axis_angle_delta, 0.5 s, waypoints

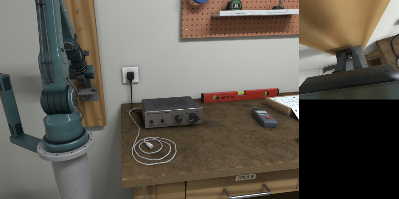R 332 221 1000, 54 34 -77, 53 -85 0, 19. Camera -396 -538 1271, 82 46 -34, 48 -88 -3

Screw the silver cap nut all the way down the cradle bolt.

position: 0.0 0.0 0.0; rotation: 0.00 0.00 1.00 30.1
